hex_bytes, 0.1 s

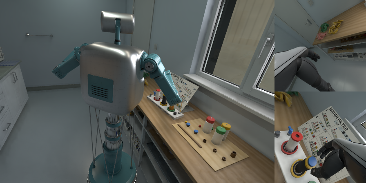R 331 567 1229, 0 100 -3, 61 2 79, 42, tips 15 19 125, 24 76 125, 7 76 126. L -449 460 1407, 0 100 0, -38 0 -92, 96, tips 15 12 123, 21 -106 124, 4 -106 125. Base. Camera 741, 4 43 90, 100 -8 0

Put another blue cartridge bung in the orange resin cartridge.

7297A57A47FD8028538D6800800800800800800800800800800800800800800800000800800800800800800800800800800800800
